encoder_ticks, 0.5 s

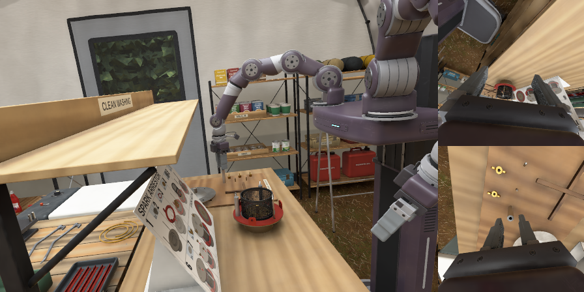R joints 16 59 23 64 1 33 -42, 522 -318 880, 1 0 -100, -44 90 0, 34. L joints 74 24 47 88 29 46 -159, 212 436 968, 24 -43 -87, 86 50 -1, 94. Torso joints 819. Base. Camera 554 886 1271, -2 -97 -23, -99 5 -10
2228,2724,2306,2779,2055,2428,1568,34,2892,2323,2588,3045,2376,2572,242,94,819,0,0,2048

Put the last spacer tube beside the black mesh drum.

2227,2753,2303,2758,2050,2421,1578,34,2891,2323,2588,3045,2376,2572,243,94,819,0,0,2048
